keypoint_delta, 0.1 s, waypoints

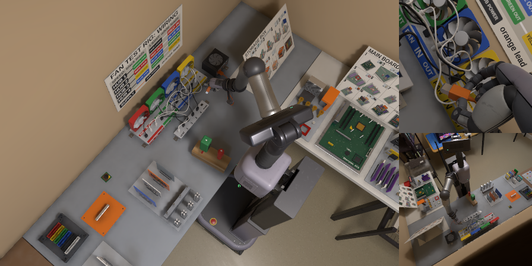R 124 1561 864, -29 94 19, -90 -33 29, 3, tips 14 31 90, 15 55 92, 6 38 53, -8 36 47. Base. Camera 2443, 4 93 36, 100 -5 0

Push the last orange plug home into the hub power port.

R489501452483479558490484537t506527474i508466470m500500500r500499501
